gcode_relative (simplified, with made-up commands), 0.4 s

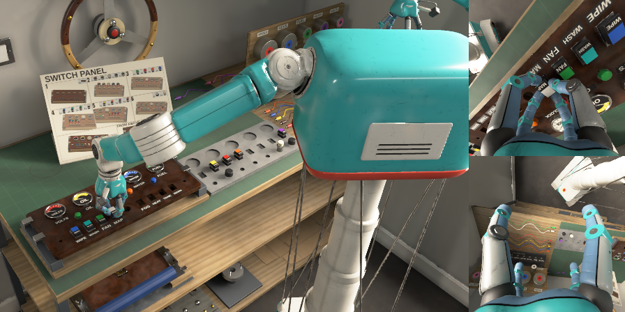R 386 -160 473, 0 0 -100, 0 100 0, 126, tips 0 -73 123, 72 0 123, 0 72 123, -72 0 123. L 54 698 89, -4 4 -100, -60 80 5, 13, tips 0 12 123, 20 0 123, 0 -14 123, -17 0 123. Base. Camera -996 509 1111, 78 -11 -62, -9 -99 6

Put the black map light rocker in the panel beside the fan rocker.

T2 G91 G1 X0.0 Y-0.1 Z0.9 A0.0 B0.0 C0.0 S20.0
T2 M100 (thumb) 0.0 12.2 3.6
T2 M100 (index) 15.0 0.0 4.4
T2 M100 (middle) 0.0 -15.1 4.8
T2 M100 (ring) -14.9 0.0 4.6
